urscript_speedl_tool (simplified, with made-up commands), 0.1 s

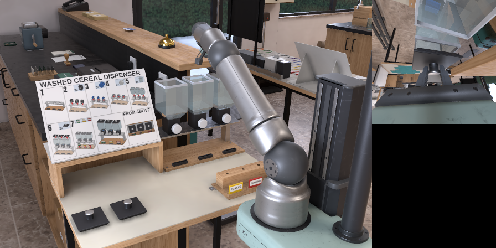R 160 414 1696, 45 71 55, -77 0 63, 28. Base. Camera 809, 0 38 93, 100 0 0

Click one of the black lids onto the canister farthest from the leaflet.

speedl(in_tool([0.014, 0.003, 0.009, -0.03, 0.00, -0.03]), a=5)
rq_move(212)
set_base([0.000, 0.000, 0.00])
